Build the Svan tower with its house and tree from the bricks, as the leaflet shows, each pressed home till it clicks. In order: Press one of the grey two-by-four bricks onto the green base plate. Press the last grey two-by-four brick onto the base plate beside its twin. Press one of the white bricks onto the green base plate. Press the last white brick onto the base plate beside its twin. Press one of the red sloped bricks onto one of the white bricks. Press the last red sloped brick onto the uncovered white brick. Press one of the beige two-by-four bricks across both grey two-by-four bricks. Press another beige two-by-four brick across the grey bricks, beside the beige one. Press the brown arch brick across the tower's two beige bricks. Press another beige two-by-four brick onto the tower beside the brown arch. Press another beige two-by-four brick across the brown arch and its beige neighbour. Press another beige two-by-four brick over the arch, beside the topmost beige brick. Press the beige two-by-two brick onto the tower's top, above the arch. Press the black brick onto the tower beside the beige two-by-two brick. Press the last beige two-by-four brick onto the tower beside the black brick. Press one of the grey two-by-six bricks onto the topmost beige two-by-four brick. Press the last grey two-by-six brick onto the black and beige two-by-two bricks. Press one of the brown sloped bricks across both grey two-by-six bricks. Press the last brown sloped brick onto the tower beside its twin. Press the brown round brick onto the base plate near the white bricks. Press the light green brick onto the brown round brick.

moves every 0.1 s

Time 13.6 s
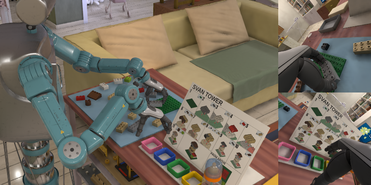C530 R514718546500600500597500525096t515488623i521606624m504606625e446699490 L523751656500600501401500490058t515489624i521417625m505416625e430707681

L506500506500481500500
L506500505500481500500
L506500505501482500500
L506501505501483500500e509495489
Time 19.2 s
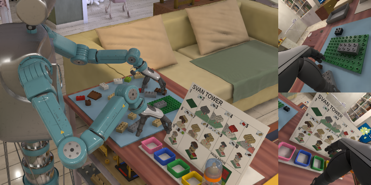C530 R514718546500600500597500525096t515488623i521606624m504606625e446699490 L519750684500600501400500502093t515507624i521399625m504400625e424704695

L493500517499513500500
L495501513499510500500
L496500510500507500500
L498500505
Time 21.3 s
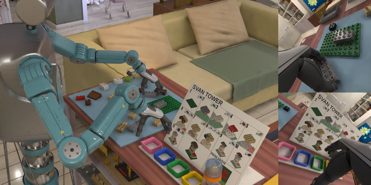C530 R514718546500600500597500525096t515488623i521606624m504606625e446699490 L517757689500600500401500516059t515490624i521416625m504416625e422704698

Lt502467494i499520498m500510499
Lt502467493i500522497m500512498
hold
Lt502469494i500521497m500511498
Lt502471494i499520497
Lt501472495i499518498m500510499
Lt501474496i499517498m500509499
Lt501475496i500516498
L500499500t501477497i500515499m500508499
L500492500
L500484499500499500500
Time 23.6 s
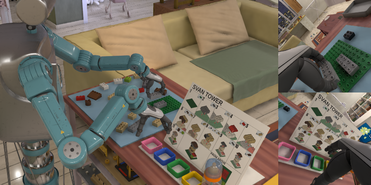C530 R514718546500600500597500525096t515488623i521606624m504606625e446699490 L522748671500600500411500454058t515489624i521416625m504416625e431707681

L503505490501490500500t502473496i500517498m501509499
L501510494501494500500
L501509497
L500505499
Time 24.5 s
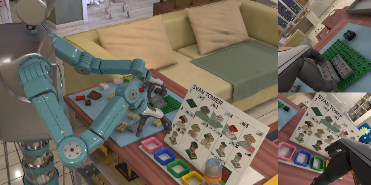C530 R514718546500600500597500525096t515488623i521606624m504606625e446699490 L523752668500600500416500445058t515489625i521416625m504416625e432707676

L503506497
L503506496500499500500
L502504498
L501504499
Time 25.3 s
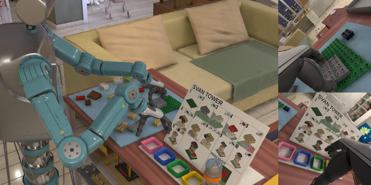C530 R514718546500600500597500525096t515488623i521606624m504606625e446699490 L524755667500600500417500444058t515489625i521417625m504416625e433707674

hold
hold
L499509501
L499515501
L499519501
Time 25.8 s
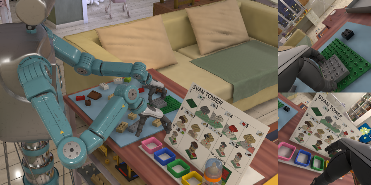C530 R514718546500600500597500525096t515488623i521606624m504606625e446699490 L525756667501600500417501444058t515489625i521417625m504416625e433707674

L499519500
L498519500
L498518501t503470495i500517498
L498513501
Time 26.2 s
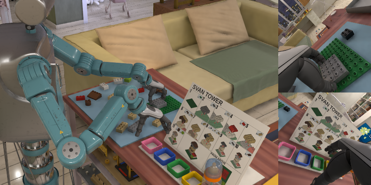C530 R513718546500600500597500525096t515488623i521606624m504606625e446699490 L525756667501600500417501444058t514490624i521418625m504417625e433707673

L498508501e499500503
L498507500
hold
hold
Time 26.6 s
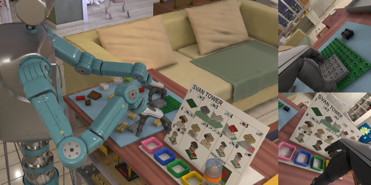C530 R514718546500600500597500525096t515488623i521606624m504606625e446699490 L525756667501600500417501444058t514490624i521417625m504417625e434707674

L499506500t502478497i500513499m500507499
L499504500t500493500i500505500m500502500
L499503500t500501500i500499500m500499500
Lt500501500i500499500m500499500
L499502500t500502500i500499500m500498500
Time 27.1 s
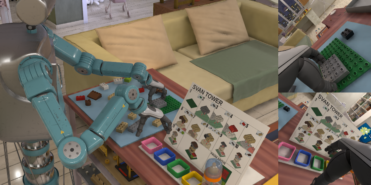C530 R514718546500600500597500525096t515488623i521606624m504606625e446699490 L525756667500600500417500444062t514492624i521415625m504415625e433707674

L499501500t500502500i500498500m500498500
L499499500t500506500i500495500m500495500
L500496501i500493500m500495500
L500489501t501504500i500496500
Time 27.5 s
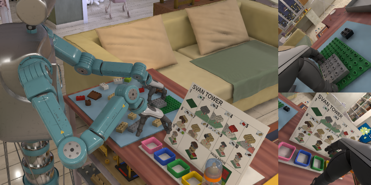C530 R514718546500600500597500525096t515488623i521606624m504606625e446699490 L524756667500600500417500444071t514496624i521411625m504411625e433707675

L500482501500501500500t501501500
L499474502500506500500
L499469505500510500500
L498466508500513500500
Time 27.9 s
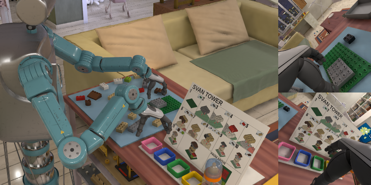C530 R514718546500600500597500525096t515488623i521606624m504606625e446699490 L524746668500600501413500450073t515497624i521409625m504409625e433706679

L498466508499515500500
L498469507499515501500
L498473506500513501500
L498479505500510500500
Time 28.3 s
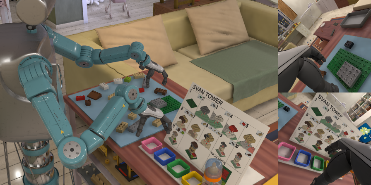C530 R514718546500600500597500525096t515488623i521606624m504606625e446699490 L523732671500600500405500469073t515497624i521409625m504409625e433702686

L499485504500507500500
L500492502500504500500
hold
hold
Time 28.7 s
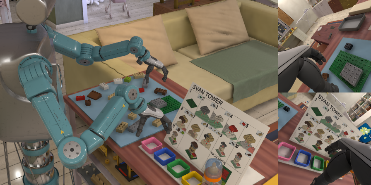C530 R514718546500600500597500525096t515488623i521606624m504606625e446699490 L523728672500600500403500476073t515497624i521409625m504409625e433701688

hold
B500500502
B500500509
B500500518
B500501527
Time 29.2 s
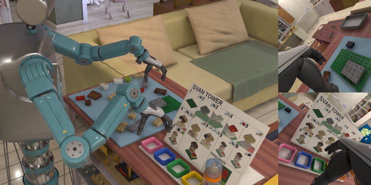C530 R515718549500600500596500527096t515488623i521606624m504606625e449699491 L521728676500600500404500473073t515497624i521409625m504409625e430701690

B500501536
B499501545
B499500553
B500500559
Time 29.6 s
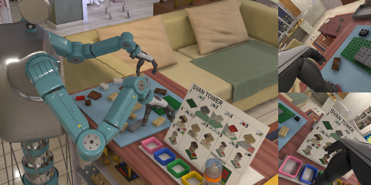C530 R520718567500600500592500539096t515488623i521606624m504606625e461699501 L509728694500600500408500461073t515497624i521409625m504409625e417701695

B500500565
B500501570
B500501575
B500501578
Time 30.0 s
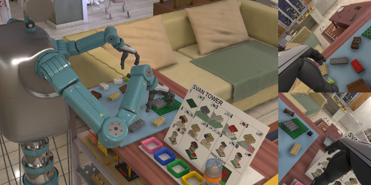C530 R522718597500600500582500558096t515488623i521606624m504606625e479699521 L485728719500600500418500442073t515497624i521409625m504409625e395701701

B499501580
B499501580
B500501580
B500501579
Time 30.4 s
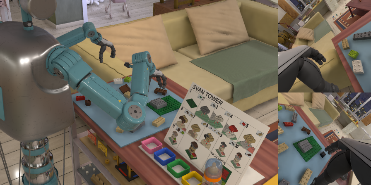C530 R517718632500600500565500576096t515488623i521606624m504606625e494699547 L452728741500600500435500424073t515497624i521409625m504409625e369701702

L500500500 B500501577
B499500573
B499500569
B500501563
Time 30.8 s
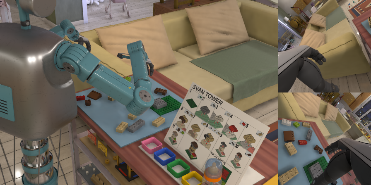C530 R505718662500600500546500589096t515488623i521606624m504606625e502699574 L417728753500600500453500412073t515497624i521409625m504409625e345701696

B500501556
B500501549
B500500541
B500500532
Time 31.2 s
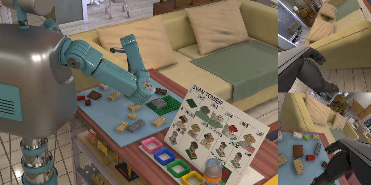C530 R493718680500600500532500595096t515488623i521606624m504606625e503699593 L392728757500600500467500406073t515497624i521409625m504409625e329701690

B500500524
B500500515
hold
hold
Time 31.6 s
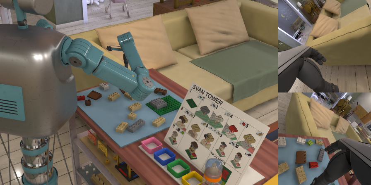C530 R489718686500600500528500596096t515488623i521606624m504606625e503699599 L384728757500600500472500404073t515497624i521409625m504409625e325701687

hold
hold
R499501501
R497505506500498500500t500506501i500494501m500494500
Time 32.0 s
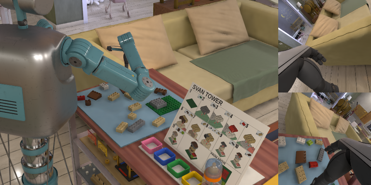C530 R489718686500600500528500596096t515488623i521606624m504606625e503699599 L384728757500600500472500404073t515497624i521409625m504409625e325701687

R494510514500495500500t500511501i500489501m500488500
R491516522500493500500t500511501i500488501m500488500
R488521528500491500500t500512500i500488500m500488500
R485525533500489500500t500511500i500489500m500488500
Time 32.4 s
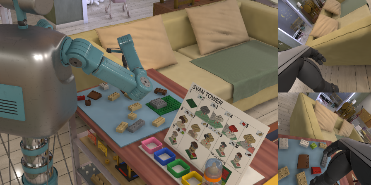C530 R486725694500600499519501598077t515501624i521592626m504593625e500702605 L384728757500600500472500404073t515497624i521409625m504409625e325701687

R484528537501488500500i500496500m500497500
R483529538501487500500t500502500m500499500
R483529538501487500500t500502500i500499500m500499500
R483529538501487500500t500512500i500491500m500494500
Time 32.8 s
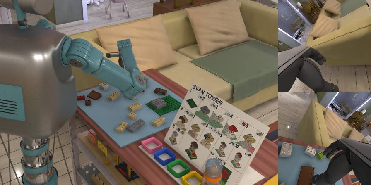C530 R479736710500600500500500600065t515508624i521587626m504588625e493706617 L384728757500600500472500404073t515497624i521409625m504409625e325701687

R483529537501488500500t500502500i500499500m500498500
R485526534500489500500t500505500i500498500m500498500
R488522529500491500500t500495500i500503500
R490516522501493500500
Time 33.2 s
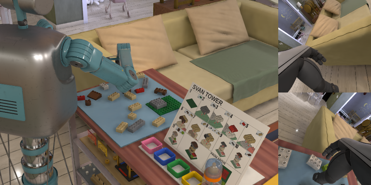C530 R473748724500600499484501599056t515513625i521583626m504584625e485706630 L384728757500600500472500404073t515497624i521409625m504409625e325701687

R493511515501495500500
R496506508501497500500
hold
hold
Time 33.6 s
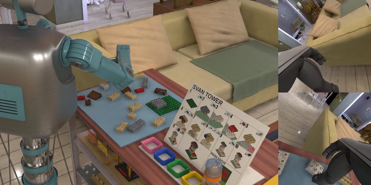C530 R471751729500600500479500598060t515509625i521584626m504584625e482705634 L384728757500600500472500404073t515497624i521409625m504409625e325701687

hold
hold
R501508500t500503500i500498500m500497500
R501516499499500500500t500509500i500493500m500491500
R500517499t500512500i500489500m500488500
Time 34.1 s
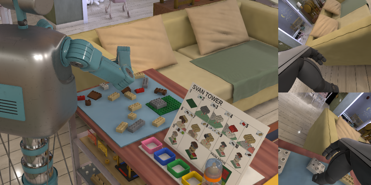C530 R471754728500600500479500598054t515512625i521582626m504581625e481706634 L384728757500600500472500404073t515497624i521409625m504409625e325701687

R500513500t500511500i500489500m500488500
R500508500t500510500i500487500m500488500
Rt500510500i500493500m500495500
Rt500503500i500493500m500495500
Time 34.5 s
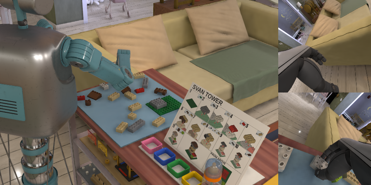C530 R472758728500600499479501598029t515524625i521568626m504568626e480706634 L384728757500600500472500404073t515497624i521409625m504409625e325701687

Rt500505499i500496499m500497499
Rt501515495i500488496m500493497
Rt502525491i499485494m500492496
Rt502522493i499487496m500493497
